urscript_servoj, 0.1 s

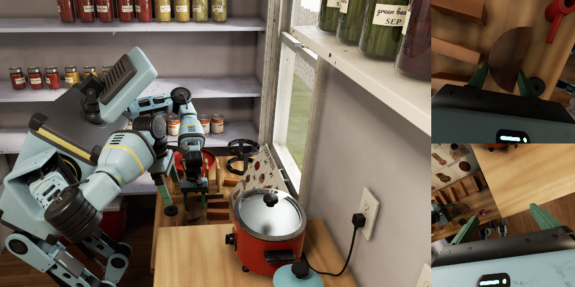R joints 146 54 -82 120 -76 101 -111, 442 -234 372, 26 0 -97, 0 -100 0, 110. L joints 131 33 -125 112 -92 45 -5, 463 110 50, 4 -26 -97, -99 -16 0, 60. Torso joints 345. Base. Camera 638 -1146 1004, -6 89 -46, 100 8 1
servoj([2.5558, 0.9360, -1.4248, 2.1028, -1.3327, 1.7644, -1.9459]) # right
rq_move(0) # right
servoj([2.2838, 0.5806, -2.1792, 1.9488, -1.6057, 0.7769, -0.0800]) # left
rq_move(116) # left
set_torso([0.345])
set_base([0.000, 0.000, 0.0000])

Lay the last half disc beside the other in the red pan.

servoj([2.5661, 0.9329, -1.4172, 2.0968, -1.3244, 1.7741, -1.9464]) # right
servoj([2.3454, 0.5825, -2.1400, 1.9511, -1.5183, 0.8285, -0.1160]) # left
rq_move(137) # left
set_torso([0.339])
set_base([0.000, 0.000, -0.0001])
